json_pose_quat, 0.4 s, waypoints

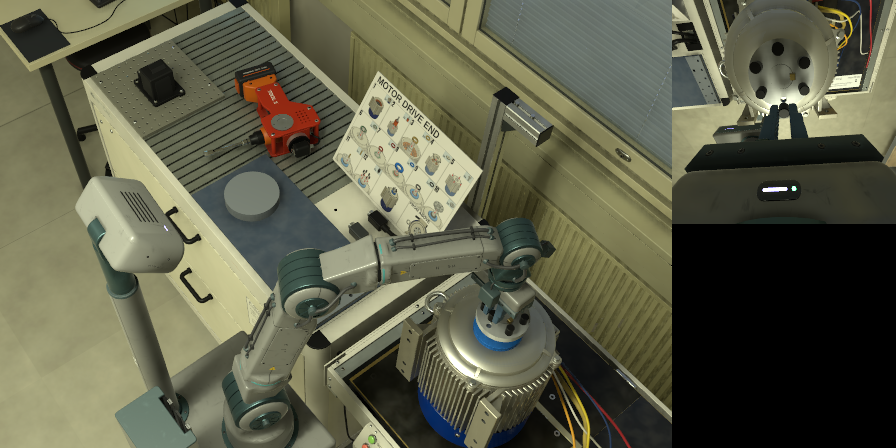R 465 -219 457, -1 -1 -100, -2 -100 1, 14. Base. Camera -273 -620 1798, 38 45 -81, 78 -63 2
{"arm": {"position": [0.465, -0.219, 0.457], "rotation": [0.003, 1.000, -0.012, -0.003], "gripper": 0.014}, "base": [0.000, 0.000, 0.000]}

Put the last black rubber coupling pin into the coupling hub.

{"arm": {"position": [0.466, -0.219, 0.447], "gripper": 0.000}}
